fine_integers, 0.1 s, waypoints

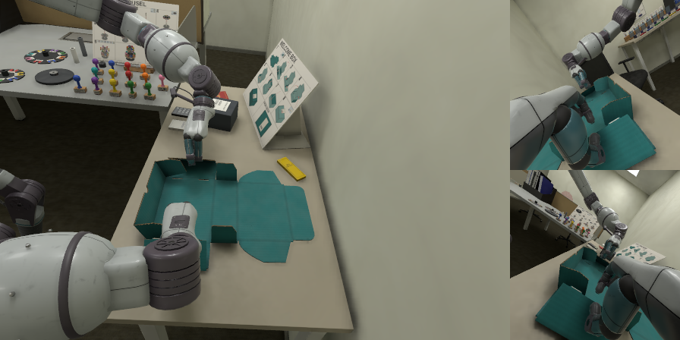R 768 -266 803, -2 29 -96, -3 96 29, 10, tips 25 36 131, 26 79 132, 9 54 89. L 760 7 804, 1 -29 -96, -4 96 -29, 12, tips 25 -35 131, 27 -79 132, 8 -54 89. Base. Camera 871 -649 1384, 9 74 -67, 99 -2 11
76769,-26576,80329,540,-30910,-4622,1039,2493,3567,13134,2646,7924,13219,880,5369,8925,75990,663,80381,-646,31020,-4652,1168,2487,-3472,13128,2674,-7937,13220,839,-5425,8912,0,0,0

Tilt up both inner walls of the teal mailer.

76722,-26223,80356,555,-30895,-4879,506,2501,4064,13051,2646,7724,13319,880,5369,8525,75726,346,80271,-645,30980,-4906,469,2490,-4081,13044,2674,-7637,13320,839,-5424,8512,-42,-36,4
